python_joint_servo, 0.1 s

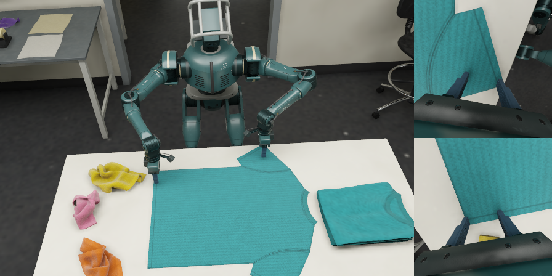R joints 91 36 -93 62 -88 89 -64, 589 -279 822, -1 0 -100, 100 0 -1, 62. L joints 104 49 -108 103 97 -81 -38, 464 228 828, 0 0 -100, -100 -1 0, 62. Torso joints 259. Base. Camera 1804 -16 2281, -70 -1 -71, 2 100 -4
right.servo_j([1.591, 0.622, -1.626, 1.083, -1.533, 1.548, -1.115])
right.gripper.move(0.062)
left.servo_j([1.814, 0.852, -1.884, 1.789, 1.700, -1.407, -0.659])
left.gripper.move(0.062)
torso.move(0.259)
base.move(0.000, 0.000, 0.000)

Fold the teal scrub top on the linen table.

right.servo_j([1.571, 0.626, -1.630, 1.103, -1.539, 1.525, -1.099])
left.servo_j([1.812, 0.846, -1.919, 1.795, 1.692, -1.370, -0.652])
